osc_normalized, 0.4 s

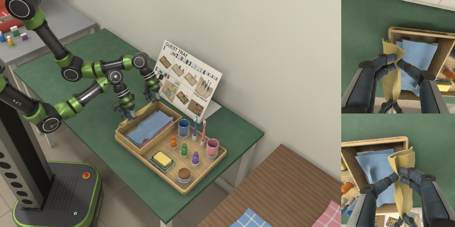R 502 67 129, 0 0 -100, -78 63 0, 0, tips 0 -7 142, 12 9 145, -12 12 145. L 608 198 130, 0 0 -100, 78 -63 0, 0, tips 0 5 142, 12 -11 145, -12 -9 145. Base. Camera 776 -1022 1312, -4 69 -72, 100 6 0

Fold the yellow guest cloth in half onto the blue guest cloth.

[0.082, -0.068, -0.027, 0.000, 0.000, 0.000, 1.00, 0.000, 0.000, 0.000, 0.000, 0.000, 0.000, 0.000, 0.000, 0.000, 0.083, -0.066, -0.030, 0.000, 0.000, 0.000, 1.00, 0.000, 0.000, 0.000, 0.000, 0.000, 0.000, 0.000, 0.000, 0.000, 0.000, 0.000, 0.000]
